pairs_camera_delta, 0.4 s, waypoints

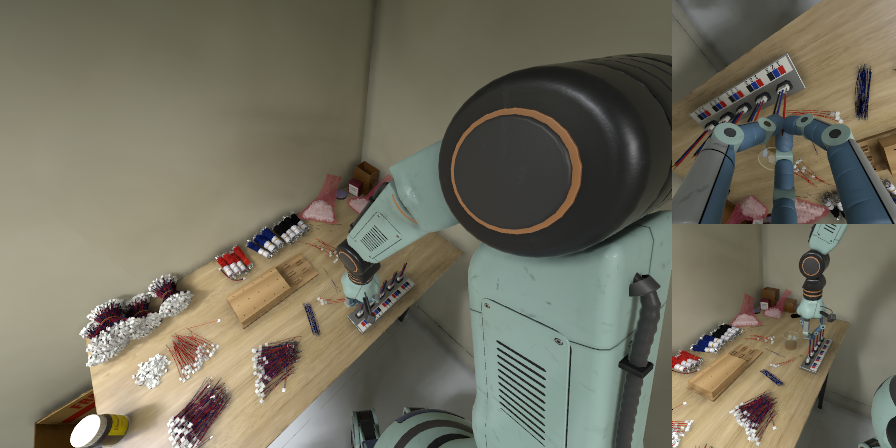R 67 206 670, 7 62 78, -94 -23 27, 0, tips 0 -8 146, 6 4 145, -5 3 146. Base. Camera 796, 0 -66 -76

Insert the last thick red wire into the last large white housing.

position x=+2 y=+8 z=+10 rotation rx=+0.4 ry=-0.5 rz=+0.2 thumb thumb_x=+0 thumb_y=+5 thumb_z=-2 index index_x=-7 index_y=-3 index_z=-4 middle middle_x=+6 middle_y=-5 middle_z=-4 | base forward=+0 left=+0 turn_left=+0.0
